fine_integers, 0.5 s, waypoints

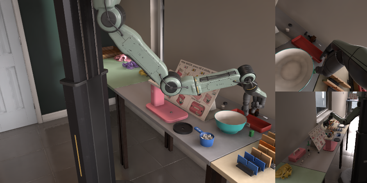R 658 367 933, -3 -3 -100, 45 89 -4, 20, tips 19 28 148, 20 83 150, 8 53 90, -13 48 80. Base. Camera 768 -915 1549, -49 78 -39, 86 51 -3
65844,36727,93265,-7147,-30380,588,2048,1928,2846,14834,1982,8348,15007,821,5258,8982,-1334,4831,7954,0,0,0

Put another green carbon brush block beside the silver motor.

69145,34386,87086,-7324,-30544,63,2029,1942,2889,14833,1972,8315,15003,736,5228,8969,-1331,4835,7904,27,0,2
